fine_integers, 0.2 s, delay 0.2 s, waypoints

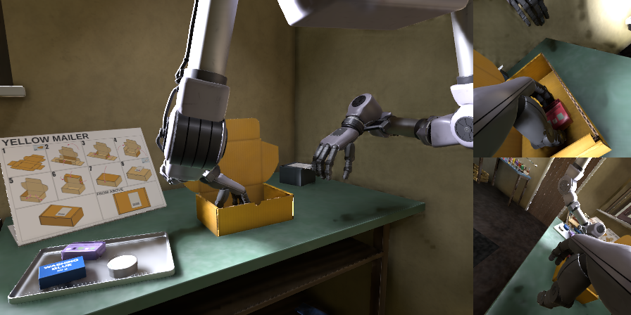R 261 -122 907, -4 13 -99, -26 96 14, 62, tips 15 8 124, 24 85 125, 5 85 125, -14 85 121, -36 86 110. L 332 160 790, 0 0 -100, -20 98 0, 49, tips 15 -14 124, 23 -79 125, 5 -78 125, -13 -76 122, -34 -74 109. Base. Camera -480 366 1109, 95 -26 -17, -27 -96 -3
26135,-12238,90723,4166,-30887,-2118,6202,1456,799,12433,2396,8489,12511,500,8514,12523,-1420,8511,12129,-3630,8631,10952,33246,15996,79021,3142,-31227,38,4922,1491,-1397,12436,2336,-7867,12545,500,-7771,12507,-1337,-7602,12167,-3369,-7385,10917,0,0,0

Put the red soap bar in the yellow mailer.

26137,-12212,90729,4178,-30955,-2205,6232,1463,781,12432,2431,8506,12512,500,8533,12526,-1453,8469,12132,-3665,8619,10954,33326,16118,80515,3139,-31224,36,5631,1485,-1003,12434,2343,-8345,12545,500,-8232,12506,-1392,-8158,12166,-3474,-7916,10978,16,9,1
